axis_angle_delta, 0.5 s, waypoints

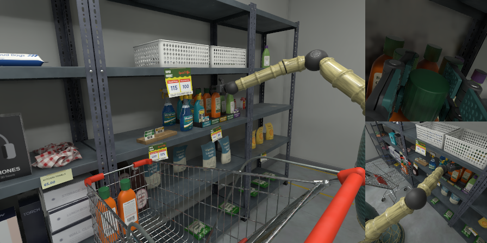R 1092 -365 621, 91 -42 -5, -42 -91 0, 38. Base. Camera 162 954 709, 68 -70 -21, -72 -69 -4

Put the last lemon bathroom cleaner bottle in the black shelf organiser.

position: 0.0 0.1 -0.9; gripper: 2.9
base: 0.0 0.0 0.0
